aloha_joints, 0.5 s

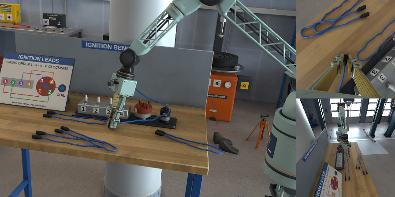R joints -6 51 89 16 30 -46, 955 151 30, 18 16 -97, 64 -77 0, 16. Torso joints 162. Base. Camera 604 1558 692, 12 -93 -34, -99 -15 7
[-0.113, 0.882, 1.555, 0.273, 0.520, -0.807, 0.09, 0.162, 0.000, 0.000, 0.000]

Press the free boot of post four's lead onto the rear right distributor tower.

[-0.126, 0.814, 1.578, 0.149, 0.566, -0.753, 0.00, 0.162, 0.000, 0.000, 0.000]
